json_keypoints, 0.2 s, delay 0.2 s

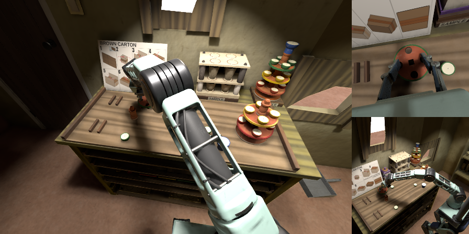R 679 404 64, 50 4 -87, 10 -100 1, 70. Base. Head 8 45. Camera 1 146 606, 70 10 -71, 14 -99 0
{"arm": {"points": [619.1, 398.2, 167.6, 674.4, 448.6, 63.4, 683.4, 358.6, 63.9]}, "base": [0.0, 0.0, 0.000], "head": [0.136, 0.786]}

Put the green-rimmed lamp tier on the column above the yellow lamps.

{"arm": {"points": [619.2, 398.4, 160.5, 675.6, 437.4, 56.4, 682.3, 370.3, 56.7]}, "head": [0.137, 0.788]}
